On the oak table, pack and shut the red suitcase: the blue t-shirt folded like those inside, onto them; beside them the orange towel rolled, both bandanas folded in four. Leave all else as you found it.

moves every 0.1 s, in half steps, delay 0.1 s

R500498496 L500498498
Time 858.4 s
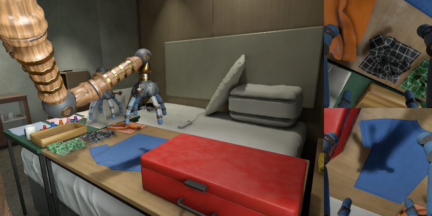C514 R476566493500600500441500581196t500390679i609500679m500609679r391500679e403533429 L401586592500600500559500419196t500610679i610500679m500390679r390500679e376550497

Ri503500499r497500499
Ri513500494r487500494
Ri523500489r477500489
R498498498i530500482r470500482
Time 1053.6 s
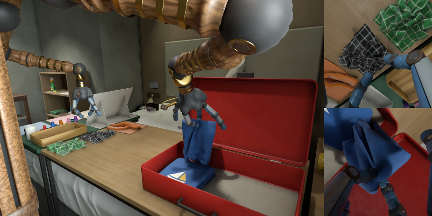C514 R533568462531587539555450567001t500488678i616500677m501509681r384500677e531484335 L373579570501600500439500420040t500530679i646500658m500470678r354500657e275479545

R487508483
R485508481
R487508481
R487508483
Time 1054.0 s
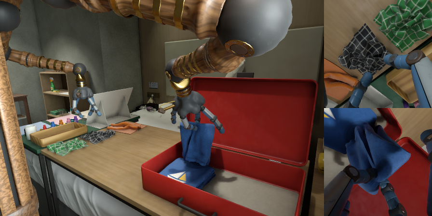C514 R530570459531587539555450567001t500488678i616500677m501509681r384500677e529486331 L373579570501600500439500420040t500530679i646500658m500470678r354500657e276479545

R487510483
R487510483
R487510483
R487512483
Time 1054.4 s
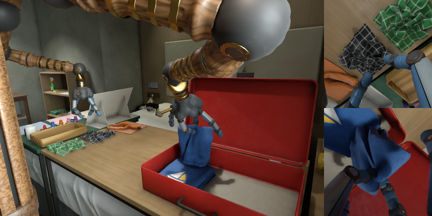C514 R528572455531587539555450567001t500488678i616500677m501509681r384500677e527487328 L373579570501600500439500420040t500530679i646500658m500470678r354500657e276479545

R487512483
R487510483
R487510483
R487510483e494502494
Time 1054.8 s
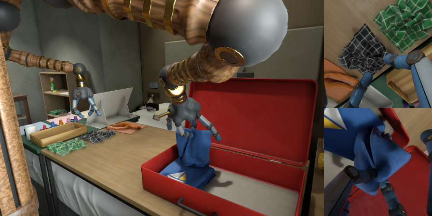C514 R525575452531587539555450567001t500488678i616500677m501509681r384500677e524489325 L373579570501600500439500420040t500530679i646500658m500470678r354500657e276479545

R487510483e494502494
R489512483e492504492
R489512483
R487510483
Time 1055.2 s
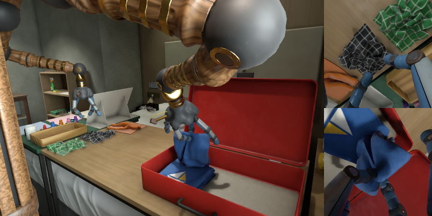C514 R522578449531587539555450567001t500488678i616500677m501509681r384500677e522490323 L373579570501600500439500420040t500530679i646500658m500470678r354500657e276479545

R487510483
R487512483500500502500
R487512483500500504500
R489510485500500504500
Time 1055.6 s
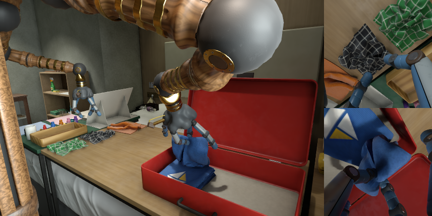C514 R520581446530587539556451567001t500488678i616500677m501509681r384500677e519491320 L373579570501600500439500420040t500530679i646500658m500470678r354500657e276479545

R489510485500500504500
R489512483500500504500
R489512483500500504500
R487512483500500504500
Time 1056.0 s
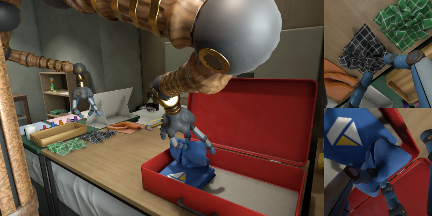C514 R517583443528588538557453567001t500488678i616500677m501509681r384500677e517491317 L373579570501600500439500420040t500530679i646500658m500470678r354500657e276479545

R487512483500500504500
R489512485500500504500
R489512485500498504500
R489510485500498504500
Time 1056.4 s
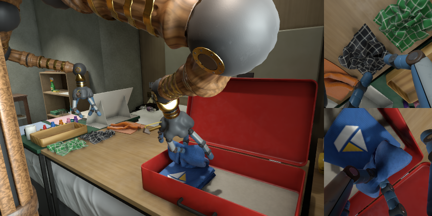C514 R515586440525589538559455567001t500488678i616500677m501509681r384500677e516491315 L373579570501600500439500420040t500530679i646500658m500470678r354500657e276479545

R491510486500500504500
R494508490
R496504494500500502500
R496500496
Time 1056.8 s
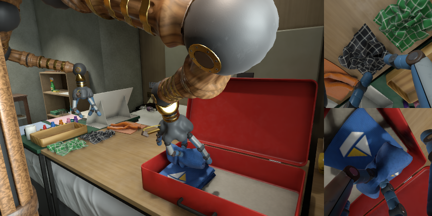C514 R513588437523590538559456568001t500488678i616500677m501509681r384500677e515491314 L373579570501600500439500420040t500530679i646500658m500470678r354500657e276479545

hold
hold
hold
hold
R500500498
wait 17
R498500496
R496502494500500502500
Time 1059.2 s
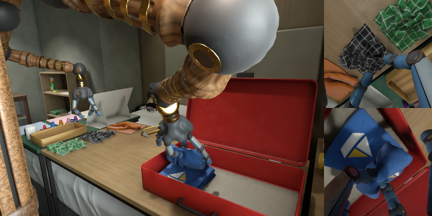C514 R513589437522590538559456568001t500488678i616500677m501509681r384500677e514490314 L373579570501600500439500420040t500530679i646500658m500470678r354500657e276479545

R494504490498500504500
R493506488498500506500e510486504
R491506486498500506500
R491508486498498506500
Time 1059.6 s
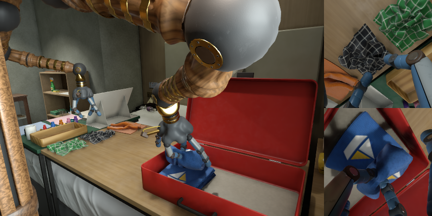C514 R512590435520591537561459568001t500488678i616500677m501509681r384500677e515488313 L373579570501600500439500420040t500530679i646500658m500470678r354500657e276479545

R491510486498498508500
R491510484498498508500
R489510483498500508500
R491508486498500506500
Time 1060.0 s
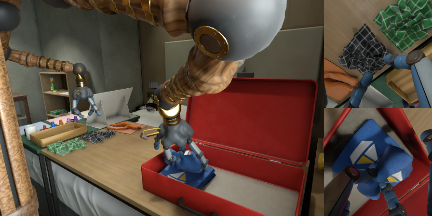C514 R509592432514592535562464570001t500488678i616500677m501509681r384500677e516486313 L373579570501600500439500420040t500530679i646500658m500470678r354500657e276479545

R491508486498498506500
R491510486498498506500
R491512486498500506500
R491512486498500506500
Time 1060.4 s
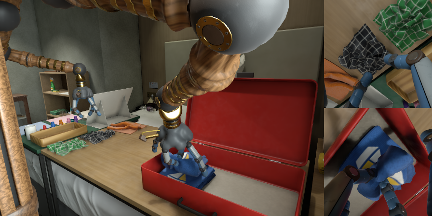C514 R507595429510594534563468570001t500488678i616500677m501509681r384500677e516484313 L373579570501600500439500420040t500530679i646500658m500470678r354500657e276479545

R491510484
R491510486498498504500
R491508488498498504500
R492508490498500504500
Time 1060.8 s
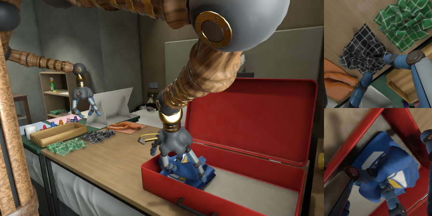C514 R505597426507594532564471571001t500488678i616500677m501509681r384500677e517483312 L373579569501600500439500420040t500530679i646500658m500470678r354500657e276479545

R492506490
R494504494500500502500
R496502496
hold
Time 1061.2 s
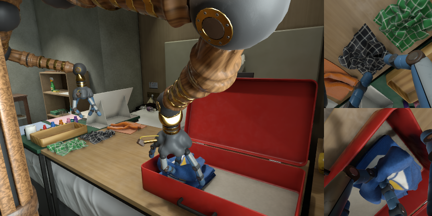C514 R504599425505595532565473571001t500488678i616500677m501509681r384500677e516483312 L373579570501600500439500420040t500530679i646500658m500470678r354500657e276479545

hold
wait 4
R498500500
hold
hold
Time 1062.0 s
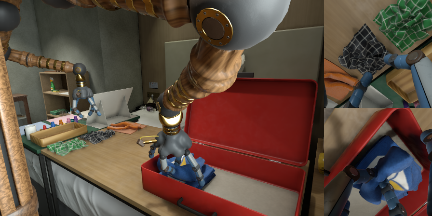C514 R504599425505595532565473571001t500488678i616500677m501509681r384500677e516483312 L373579570501600500439500420040t500530679i646500658m500470678r354500657e276479545

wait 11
Rt500521486m499464472r499500500
R498498498t500512491i509500496m499477481r491500496
Rt500497498i517500491m499501494r480500489
Rt500487501i522500487m499516499
R500498498t500485503i516500489m499517500r484500489
Rt500489503i514500489m499516502r487500489
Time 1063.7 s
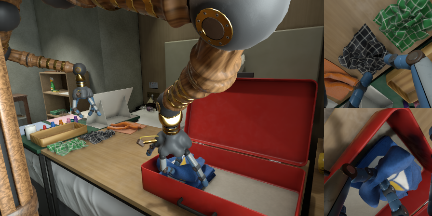C514 R504599425505595532565473571017t500480677i635500666m500517677r366500667e516483312 L373579570501600500439500420040t500530679i646500658m500470678r354500657e276479545

Rt500497501m500506501r490500492
hold
Rm500499500
Rm500499500
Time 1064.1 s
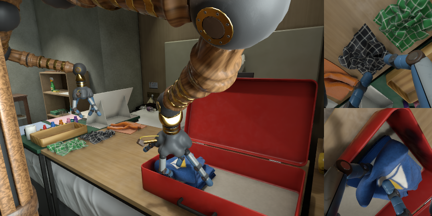C514 R504599425505595532565473571033t500474679i645500658m500526679r354500657e516483312 L373579570501600500439500420040t500530679i646500658m500470678r354500657e276479545

R498498498
R498496498
hold
hold
R498498500
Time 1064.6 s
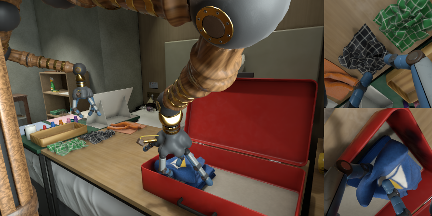C514 R504598425505595532565473571033t500474679i646500658m500526679r354500657e516483312 L373579570501600500439500420040t500530679i646500658m500470678r354500657e276479545

R498496500
hold
R500498498
R500498498
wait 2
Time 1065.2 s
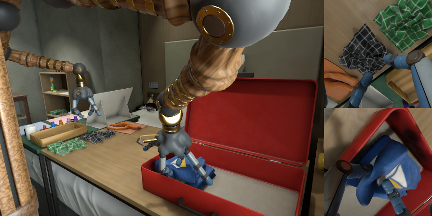C514 R504598425505595532565473571033t500474679i646500658m500526679r354500657e516482312 L373579570501600500439500420040t500530679i646500658m500470678r354500657e276479545

hold
R498492498498500500500
R496484496
R496476496494498500500
R498468496492498500500e527472521
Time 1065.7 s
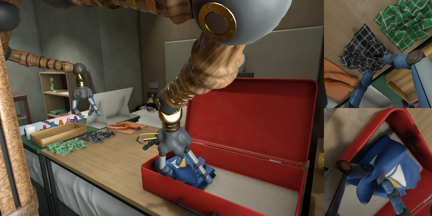C514 R504595424505595530564474572033t500474679i646500658m500526679r354500657e518480313 L373579570501600500439500420040t500530679i646500658m500470678r354500657e276479545

R498462498490498500500e531468523
R496460500490498500500e531468525
R498458500490500500500
R498456502490500500500
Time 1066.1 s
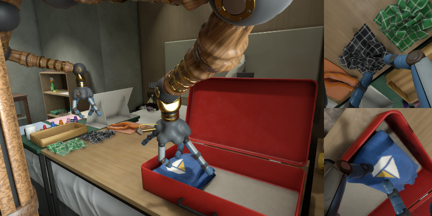C514 R503587424505597523563479574033t500474679i646500658m500526679r354500657e524473317 L373579570501600500439500420040t500530679i646500658m500470678r354500657e276479545

R500456506488498501500
R499460512488500501500
R501462516490500502500
R501462518490498502500
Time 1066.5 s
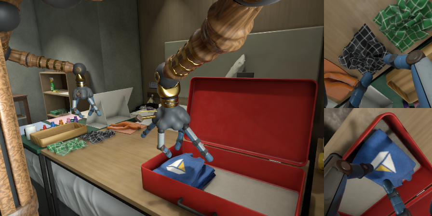C514 R503578426504599515563486576033t500474679i646500658m500526679r354500657e531467325 L373579570501600500439500420040t500530679i646500658m500470678r354500657e276479545

R501462522490498502500
R501464524490500500500
R503470522492500500500e528478551
R503476520492500502500
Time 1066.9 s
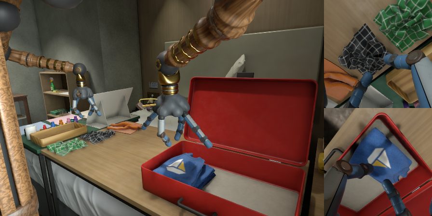C514 R504570431504600508563491577033t500474679i646500658m500526679r354500657e537461336 L373579570501600500439500420040t500530679i646500658m500470678r354500657e276479545

R501482516494500502500
R500486510
R500492502
R500498500500500500500
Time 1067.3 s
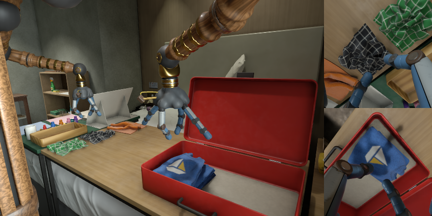C514 R504567434503600504563495577033t500474679i646500658m500526679r354500657e539459341 L373579570501600500439500420040t500530679i646500658m500470678r354500657e276479545

hold
hold
Rm500501500
R498498498t500488504i495500504m500512504r505500504
Rt500463508i484500512m500539508r516500512
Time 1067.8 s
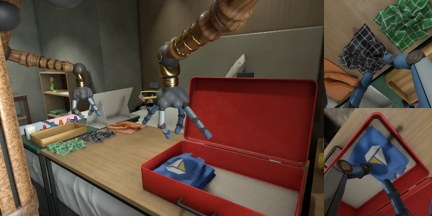C514 R504567434503600504563495577034t500473679i645500658m500527679r354500658e540459341 L373579570501600500439500420040t500530679i646500658m500470678r354500657e276479545

Rt500440505i473500517m500564504r528500517
Rt500442498i471500516m500568496r529500516
Rt500456492i480500510m500547492r520500510
Rt500476493r510500504
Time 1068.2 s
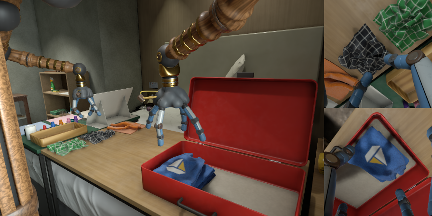C514 R504566434503600504563495577170t500407684i616500676m500596684r384500676e540459341 L373579570501600500439500420040t500530679i646500658m500470678r354500657e276479545

hold
Rm500502499
Ri499500500
Rt500506500i496500500m500497500r503500500
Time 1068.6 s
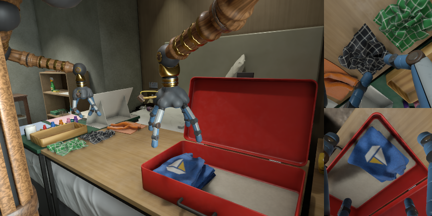C514 R504566434503600504563495577196t500390679i610500679m500610679r391500679e540459341 L373579570501600500439500420040t500530679i646500658m500470678r354500657e276479545

R500500498500498500500t500512500i491500500m500492500r508500500
R502500500500496500500t500511500i488500500m500489500r512500500
R504500502500494500500t500508500i489500500m500489500r511500500
R506500502500494500500t500506500i489500500m500490500r511500500
